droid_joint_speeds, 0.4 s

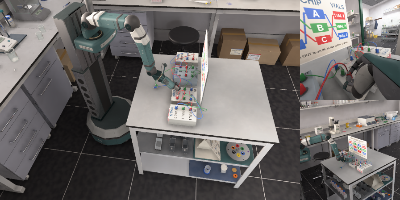R joints 3 74 93 -49 62, 718 8 61, 59 50 -63, 68 -73 5, 2, tips 17 34 106, 18 57 108, 6 45 63. Torso joints 822. Base. Camera 1007 -1030 1173, -30 58 -76, 91 41 -5

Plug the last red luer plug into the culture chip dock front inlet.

[0.00, 0.03, -0.03, 0.02, 0.01, 1.00, 0.000, 0.000, 0.000, 0.000, 0.000, 0.000, 0.000, 0.000, 0.000, 0.000, 0.000, 0.000, 0.000]
